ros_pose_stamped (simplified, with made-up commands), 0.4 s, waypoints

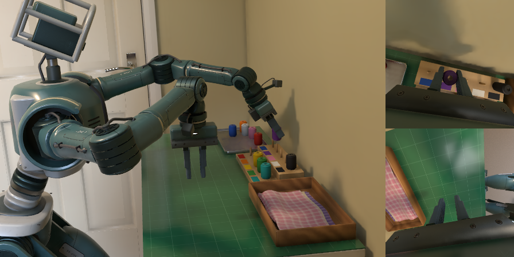R 380 -260 133, 0 0 -100, -100 1 0, 24. L 689 131 106, 50 0 -87, 1 -100 0, 28. Base. Camera 262 -1543 582, 9 96 -25, 99 -11 -6
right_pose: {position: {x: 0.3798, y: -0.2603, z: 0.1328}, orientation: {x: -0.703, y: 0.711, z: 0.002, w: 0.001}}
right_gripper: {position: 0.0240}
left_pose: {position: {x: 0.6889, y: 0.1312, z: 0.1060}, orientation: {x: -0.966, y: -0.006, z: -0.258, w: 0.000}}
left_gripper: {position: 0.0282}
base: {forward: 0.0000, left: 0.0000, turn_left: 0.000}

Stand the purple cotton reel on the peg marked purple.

right_pose: {position: {x: 0.3800, y: -0.2601, z: 0.1328}, orientation: {x: -0.703, y: 0.711, z: 0.002, w: 0.000}}
left_pose: {position: {x: 0.6894, y: 0.1306, z: 0.0999}, orientation: {x: -0.966, y: -0.005, z: -0.258, w: 0.001}}
left_gripper: {position: 0.0003}
